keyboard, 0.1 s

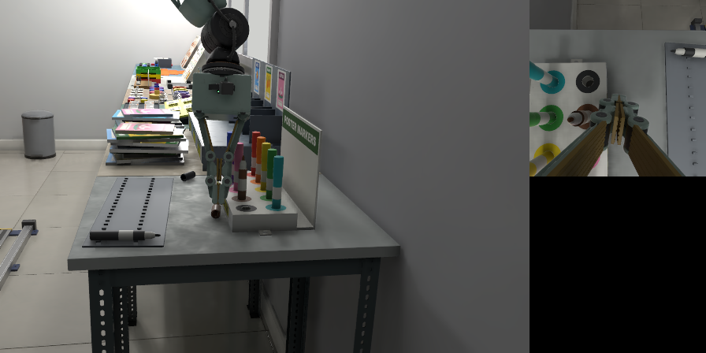R -79 336 1045, 1 93 -37, -100 0 -4, 0. Base. Camera 388, 1 27 96, 100 -4 0

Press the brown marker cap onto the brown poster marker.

> f2
